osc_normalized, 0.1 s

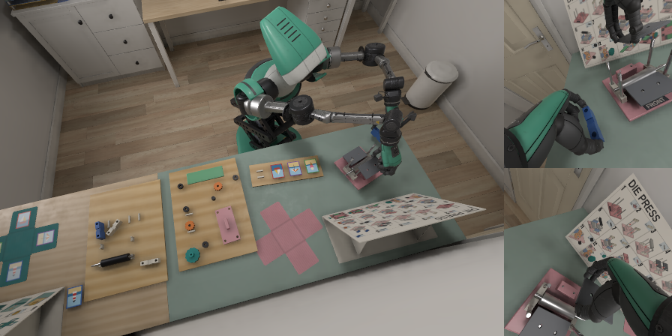R 708 -11 145, -21 -1 -98, 97 -12 -21, 53, tips 15 12 124, 24 80 125, 6 80 125, -10 43 56, -22 42 51. L 609 166 71, -3 -25 -97, -100 10 1, 44, tips 17 -6 125, 15 -85 125, 6 -45 62, -10 -43 56, -22 -42 51. Base. Camera 757 -658 1021, -36 24 -90, 61 79 -4

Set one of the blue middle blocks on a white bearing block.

[-0.002, 0.022, -0.021, 0.000, 0.000, 0.000, 0.21, 0.000, 0.000, 0.000, 0.000, 0.000, 0.000, 0.000, 0.000, 0.000, 0.000, 0.000, 0.000, 0.000, 0.000, 0.000, -0.001, 0.000, -0.002, 0.000, 0.000, 0.007, 0.40, 0.000, 0.000, 0.000, 0.000, 0.000, 0.000, 0.000, 0.000, 0.000, 0.000, 0.000, 0.000, 0.000, 0.000, 0.000, 0.000, 0.000, 0.000]
